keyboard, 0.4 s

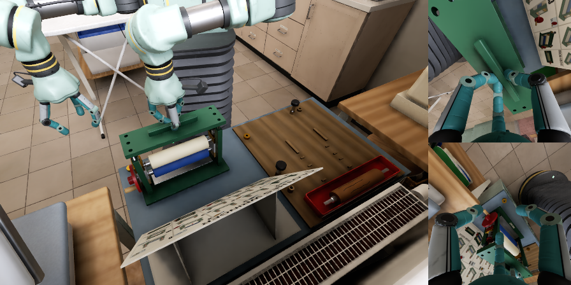R -366 389 425, 0 100 1, 63 -1 78, 67, tips 0 -42 147, 36 20 146, -36 21 147. L -123 406 430, 0 100 0, 44 0 -90, 7, tips 0 16 145, 5 -7 142, -5 -7 142. Base. Camera 1369, -2 75 66, 100 2 0

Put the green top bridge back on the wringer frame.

L> f14 z17
